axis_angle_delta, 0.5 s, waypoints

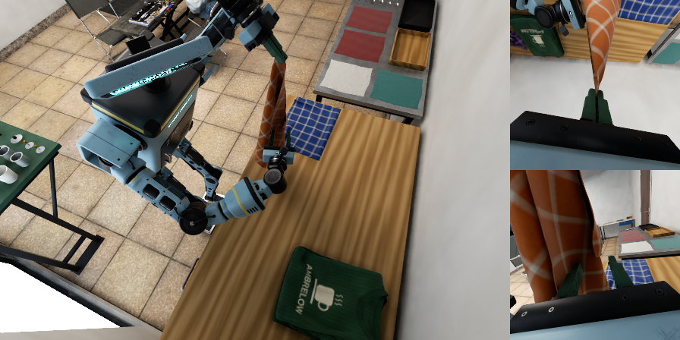R 512 103 1062, -25 97 -1, 97 25 0, 49. L 502 101 1398, 67 -1 -74, 13 99 10, 2. Base. Camera 697 -493 1852, -24 45 -86, 92 38 -5

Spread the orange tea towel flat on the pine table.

right position: 0.1 0.0 0.0; rotation: 0.56 -0.19 0.81 0.1
left position: 0.0 0.0 0.0; rotation: 0.67 -0.07 -0.74 0.1; gripper: 0.1
